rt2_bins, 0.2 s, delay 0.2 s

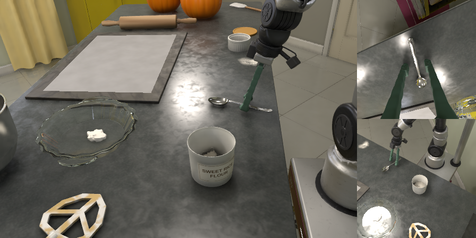R 277 -233 25, 25 -4 -97, 22 98 1, 45. Camera 334 570 520, 15 -81 -57, -99 -13 -7

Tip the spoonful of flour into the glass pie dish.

0 128 128 161 128 128 128 0
